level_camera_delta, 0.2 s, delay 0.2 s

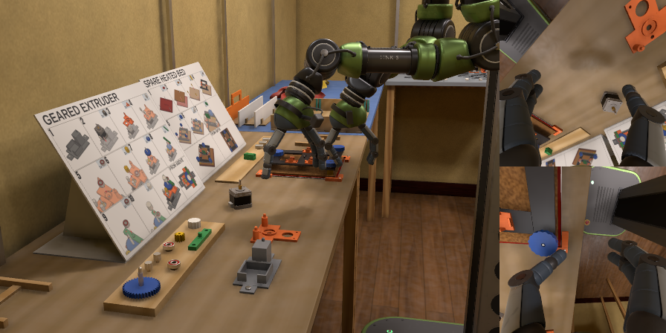R 249 390 1378, 11 99 -1, 99 -11 -5, 61, tips 0 -33 144, 12 45 146, -12 45 146. L 86 346 1174, -1 100 0, -87 -1 -50, 122, tips 0 70 146, 12 -69 147, -12 -69 147. Base. Camera 444, -1 28 96, 100 2 0

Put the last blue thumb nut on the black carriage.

R469501498500499500517t500484501i500501500m500500500 L497502499500500500499t500500500i500499500m500499500 B500500500
